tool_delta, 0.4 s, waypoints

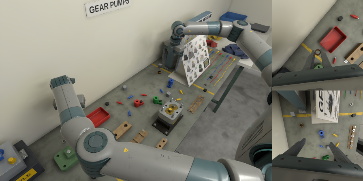R 259 607 897, 0 100 0, 63 0 -78, 108. L -286 679 492, -2 99 12, 99 0 15, 26. Base. Camera 777, 3 69 72, 100 -4 0

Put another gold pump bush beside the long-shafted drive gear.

R500500499500500500500 L500641431499499503474 B500500500
